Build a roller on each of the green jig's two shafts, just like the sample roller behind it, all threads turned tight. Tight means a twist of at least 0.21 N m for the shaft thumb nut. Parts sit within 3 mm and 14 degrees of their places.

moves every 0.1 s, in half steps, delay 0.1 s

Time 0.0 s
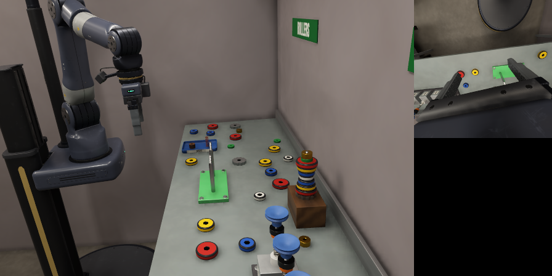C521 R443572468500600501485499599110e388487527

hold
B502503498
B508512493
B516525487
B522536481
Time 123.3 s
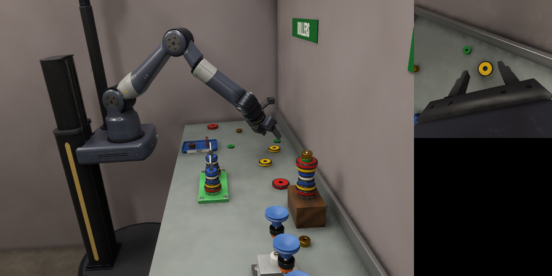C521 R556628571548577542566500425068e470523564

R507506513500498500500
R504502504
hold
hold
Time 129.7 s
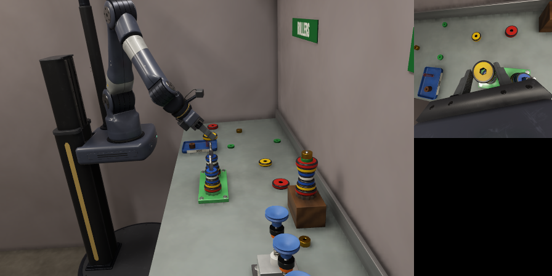C521 R492602519561577521533500406051e423494553

R496524500500494498500
R498530500
R500534500
R500534502
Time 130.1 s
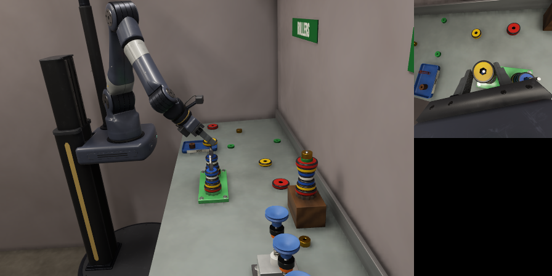C521 R491608519560576523536500407051e425496549

R500534502
R500534500
R500532500
R500526500
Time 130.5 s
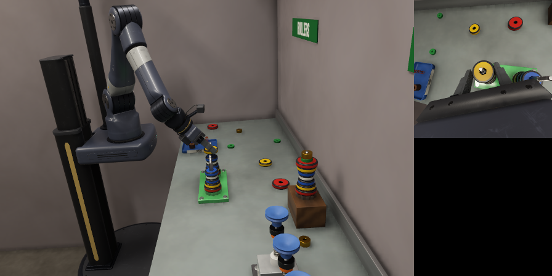C521 R492616519560576523536500407051e428500545

R500516500500500500513
hold
R498500502
hold
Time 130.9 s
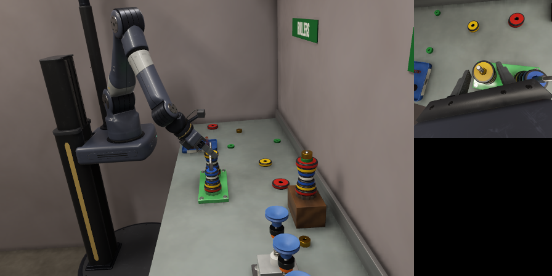C521 R492619519560576523536500407064e430502542

hold
R500500500
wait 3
R500476502
R506452505500498500500
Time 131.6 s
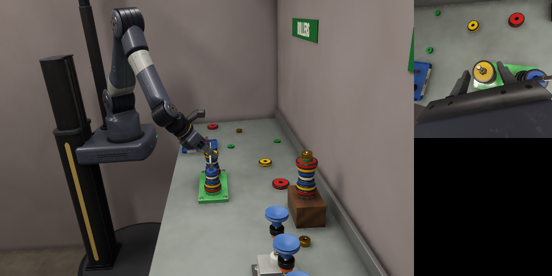C521 R491619519560576523536500407064e430502542

R527440514500496500500
R552444525500492502500
R575468535500488500500
R589496542500488500504
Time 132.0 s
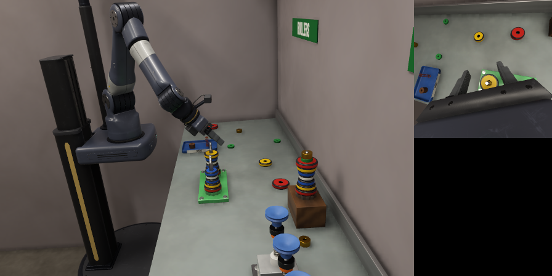C521 R500607523559577525540500408064e428497549

R591520542500486500500
R589530542500486500500
R585542540500486498500
R583548540500486498500
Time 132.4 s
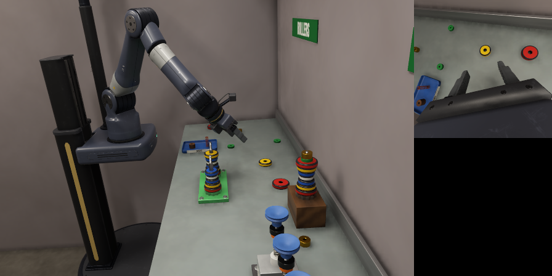C521 R517610531556577531548500412068e440503550

R577552535500486498500
R573554533500488500500
R562552528500490500500
R546542522500492498500
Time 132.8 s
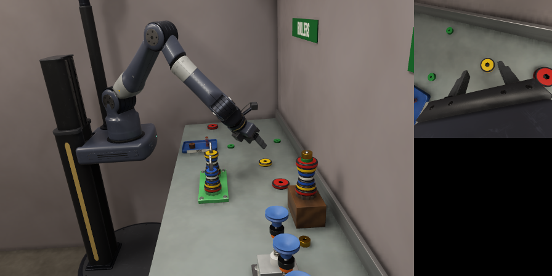C521 R537624540552577537558500418068e456515549

R529528515500494498500
R517516510
R508508505
R502502502
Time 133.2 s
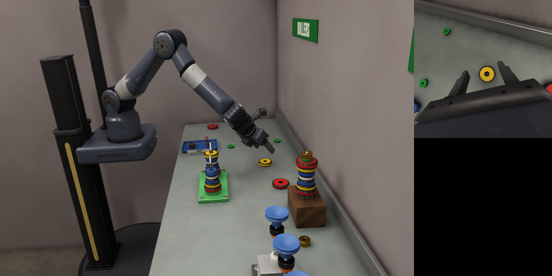C521 R543630543551577539561500421068e463522549

R500498500500498500500
R500498500
hold
hold
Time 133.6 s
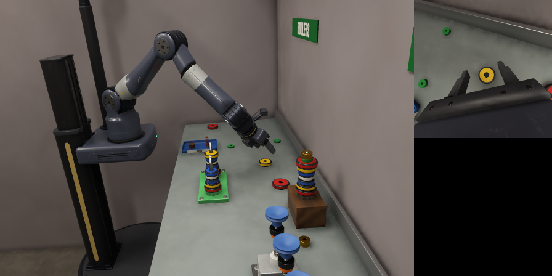C521 R544630543550577540562500421068e463523549

hold
hold
R496498500
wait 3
R498520500500502500500
R498540500
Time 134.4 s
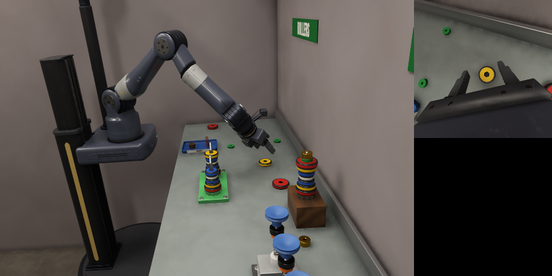C521 R544630543550577540562500421068e463523549

R498548500500502500500
R500544500
R498536500
R498526500
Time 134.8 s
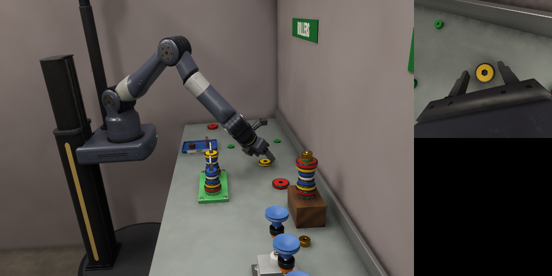C521 R544640543551577539560500420068e466529547

R498512500
hold
hold
R498500500500500498476
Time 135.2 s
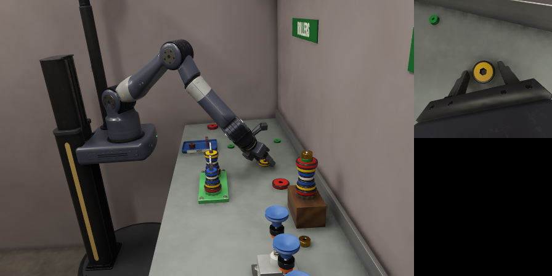C521 R543643543551577539560500420068e468531546

hold
R498500500
hold
hold
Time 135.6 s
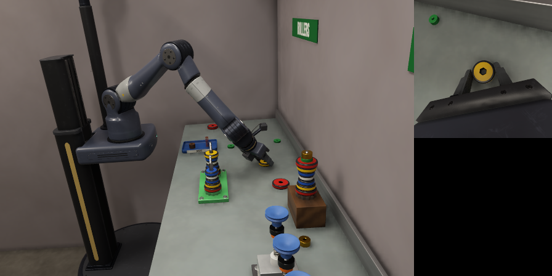C521 R543644543552576539560500420051e468532546

hold
R498498502500500500492
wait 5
R496476496
R489452489500502500500
R468436473500506500500
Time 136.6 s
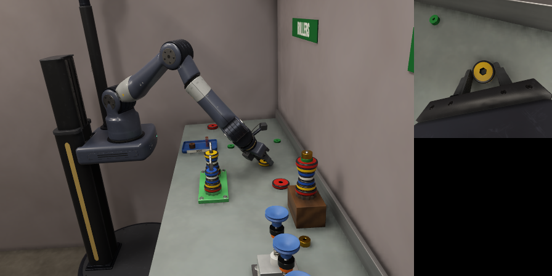C521 R543642542551576539560500420051e467531546

R452434458500510500500
R443430445500510500500
R439430442500510500500
R437432440500512500500
